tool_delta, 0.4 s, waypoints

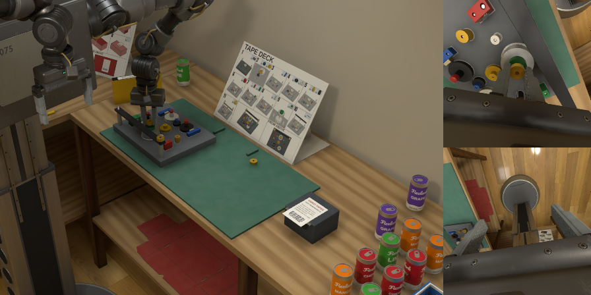R -361 801 1311, 0 100 0, -72 0 -70, 110. L -252 1234 1939, 0 100 0, -99 0 13, 23. Base. Camera 1335, 0 57 82, 100 0 0

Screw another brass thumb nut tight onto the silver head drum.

R500500500 L499500502500500414511 B500500500
